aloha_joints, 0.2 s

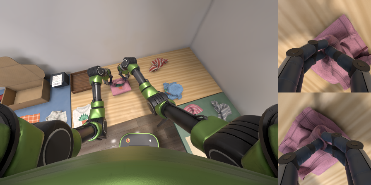R joints -29 35 59 25 -63 138, 630 126 85, 0 -1 -100, -42 -91 1, 0, tips 0 -11 144, 12 3 146, -12 2 145. L joints 8 10 96 21 -73 147, 583 254 82, -2 0 -100, 91 -42 -1, 0, tips 0 9 144, 12 -2 147, -12 -4 147. Torso joints 667. Base. Head 0 63. Camera 98 2 852, 45 0 -89, 0 -100 0
[0.139, 0.179, 1.680, 0.369, -1.276, 2.574, 0.00, 0.000, 0.009, 0.144, 0.012, -0.002, 0.147, -0.012, -0.004, 0.147, -0.501, 0.613, 1.029, 0.436, -1.098, 2.412, 0.00, 0.000, -0.011, 0.144, 0.012, 0.003, 0.146, -0.012, 0.002, 0.145, 0.667, 0.000, 0.000, 0.000, 0.001, 1.099]

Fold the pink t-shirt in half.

[0.151, 0.227, 1.530, 0.389, -1.180, 2.521, 0.00, 0.000, -0.019, 0.127, 0.012, 0.021, 0.133, -0.012, 0.020, 0.133, -0.497, 0.721, 0.752, 0.487, -0.941, 2.316, 0.00, 0.000, 0.017, 0.128, 0.012, -0.021, 0.133, -0.012, -0.017, 0.134, 0.667, 0.000, 0.000, 0.000, 0.001, 1.099]
